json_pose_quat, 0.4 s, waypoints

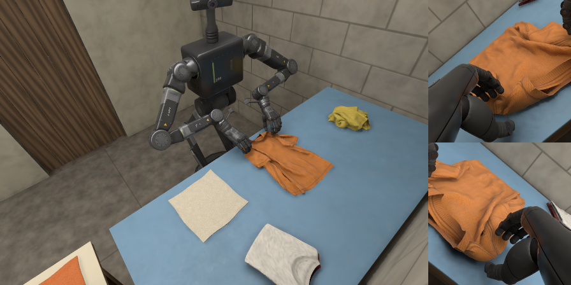R 314 -89 834, 25 14 -96, 94 20 27, 47, tips 15 16 124, 21 78 125, 4 78 125, -12 79 122, -28 80 109. L 314 106 834, 25 -14 -96, -94 20 -28, 47, tips 15 -16 125, 21 -77 126, 4 -78 125, -12 -78 122, -27 -80 109. Base. Camera 954 -681 1712, -61 39 -69, 61 79 -9
{"right": {"position": [0.314, -0.089, 0.834], "rotation": [0.053, 0.618, 0.773, 0.134], "gripper": 0.047, "thumb": [0.015, 0.016, 0.124], "index": [0.021, 0.078, 0.125], "middle": [0.004, 0.078, 0.125], "ring": [-0.012, 0.079, 0.122], "little": [-0.028, 0.080, 0.109]}, "left": {"position": [0.314, 0.106, 0.834], "rotation": [0.056, -0.618, 0.773, -0.134], "gripper": 0.047, "thumb": [0.015, -0.016, 0.125], "index": [0.021, -0.077, 0.126], "middle": [0.004, -0.078, 0.125], "ring": [-0.012, -0.078, 0.122], "little": [-0.027, -0.080, 0.109]}, "base": [0.000, 0.000, 0.000]}

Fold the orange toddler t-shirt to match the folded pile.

{"right": {"position": [0.269, -0.092, 0.835], "rotation": [-0.049, 0.621, 0.780, -0.060], "gripper": 0.048, "little": [-0.027, 0.081, 0.109]}, "left": {"position": [0.270, 0.109, 0.835], "rotation": [-0.051, -0.616, 0.784, 0.062], "index": [0.021, -0.077, 0.125], "little": [-0.027, -0.079, 0.110]}}
